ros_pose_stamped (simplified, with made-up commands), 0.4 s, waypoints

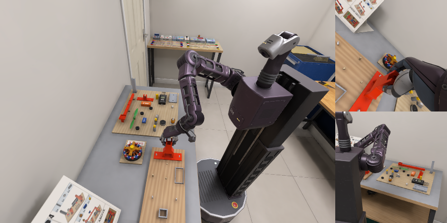R 472 48 993, 1 -2 -100, 97 -25 1, 25, tips 13 20 104, 19 58 105, 6 58 105, -8 36 47, -18 35 43. Base. Camera 591 496 1614, -17 -73 -66, -98 19 4
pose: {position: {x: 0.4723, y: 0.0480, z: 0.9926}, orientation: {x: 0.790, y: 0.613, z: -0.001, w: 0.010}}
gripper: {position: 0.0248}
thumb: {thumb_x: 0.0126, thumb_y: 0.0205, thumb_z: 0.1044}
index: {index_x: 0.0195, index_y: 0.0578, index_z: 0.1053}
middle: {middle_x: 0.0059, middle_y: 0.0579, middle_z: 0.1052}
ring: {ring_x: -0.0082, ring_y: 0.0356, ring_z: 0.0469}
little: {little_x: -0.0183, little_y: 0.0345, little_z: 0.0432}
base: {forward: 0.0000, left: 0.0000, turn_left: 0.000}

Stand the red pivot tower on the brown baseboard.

pose: {position: {x: 0.4720, y: 0.0473, z: 0.9815}, orientation: {x: 0.790, y: 0.613, z: -0.001, w: 0.010}}
gripper: {position: 0.0101}
thumb: {thumb_x: 0.0158, thumb_y: 0.0552, thumb_z: 0.0883}
index: {index_x: 0.0176, index_y: 0.0378, index_z: 0.0983}
middle: {middle_x: 0.0040, middle_y: 0.0389, middle_z: 0.0971}
ring: {ring_x: -0.0083, ring_y: 0.0349, ring_z: 0.0473}
little: {little_x: -0.0181, little_y: 0.0346, little_z: 0.0432}
base: {forward: 0.0000, left: 0.0002, turn_left: 0.000}
